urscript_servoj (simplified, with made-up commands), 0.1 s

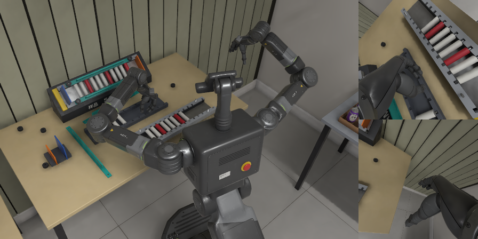R joints 120 71 -71 105 -94 94 -147, 473 -368 267, 0 0 -100, 100 0 0, 96, tips 15 -12 123, 21 106 124, 4 106 125, -13 107 122, -28 104 102. L joints 95 37 -73 95 93 -89 -19, 496 137 75, -9 35 -93, -20 91 36, 25, tips 14 -27 125, 24 -67 125, 7 -66 125, -10 -41 66, -22 -39 60. Torso joints 186. Base. Camera -657 584 1260, 61 -34 -71, -46 -89 3
right: servoj([2.0888, 1.2426, -1.2424, 1.8272, -1.6432, 1.6484, -2.5737])
right: rq_move(0)
right: set_thumb([0.015, -0.012, 0.123])
right: set_index([0.021, 0.106, 0.124])
right: set_middle([0.004, 0.106, 0.125])
right: set_ring([-0.013, 0.107, 0.122])
right: set_little([-0.028, 0.104, 0.102])
left: servoj([1.6551, 0.6406, -1.2825, 1.6555, 1.6279, -1.5604, -0.3367])
left: rq_move(189)
left: set_thumb([0.014, -0.027, 0.125])
left: set_index([0.024, -0.067, 0.125])
left: set_middle([0.007, -0.066, 0.125])
left: set_ring([-0.010, -0.041, 0.066])
left: set_little([-0.022, -0.039, 0.060])
set_torso([0.186])
set_base([0.000, 0.000, 0.0000])

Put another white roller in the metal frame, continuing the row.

right: servoj([2.0884, 1.2429, -1.2427, 1.8266, -1.6437, 1.6482, -2.5748])
left: servoj([1.6103, 0.7545, -1.2238, 1.5844, 1.6701, -1.5326, -0.5253])
left: rq_move(190)
left: set_thumb([0.015, -0.027, 0.125])
left: set_index([0.024, -0.066, 0.125])
left: set_little([-0.021, -0.039, 0.059])
set_base([0.000, 0.000, -0.0002])
